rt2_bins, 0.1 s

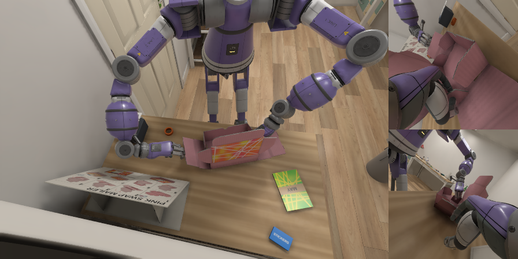R 454 -284 63, -4 38 -92, -10 92 38, 42, tips 15 19 124, 21 75 125, 4 75 125, -12 75 122. L 446 70 26, 47 5 -88, -12 99 -1, 0, tips 16 -36 105, 20 -50 106, 6 -46 60, -10 -43 56. Base. Camera 813 -128 828, -53 -8 -84, 1 99 -10

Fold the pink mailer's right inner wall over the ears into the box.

0 127 137 132 128 128 128 144 128 128 128 128 128 128 128 128 128 128 129 128 128 128 128 128 128 128 255 128 128 128 128 128 128 128 128 128 128 128 128 128 128 128
